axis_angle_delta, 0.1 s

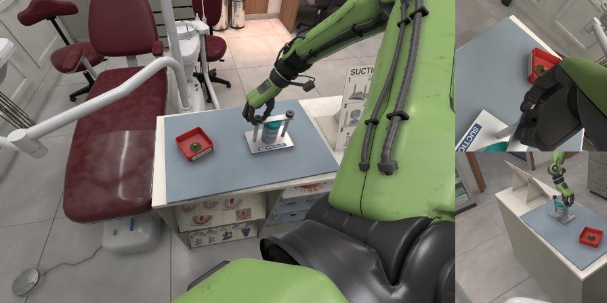R 473 -378 148, 1 -8 -100, 27 96 -8, 20, tips 14 29 124, 25 62 125, 6 66 126, -10 41 57. Base. Camera 111 -38 630, 50 -30 -81, -52 -86 0

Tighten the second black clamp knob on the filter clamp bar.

position: 0.4 -0.1 0.0; rotation: 0.19 0.20 -0.96 19.3; gripper: 0.5; thumb: 0.3 1.3 -0.4; index: -0.2 -0.6 -0.2; middle: 0.0 -1.0 -0.4; ring: 0.0 0.1 0.0
base: 0.0 0.0 0.0
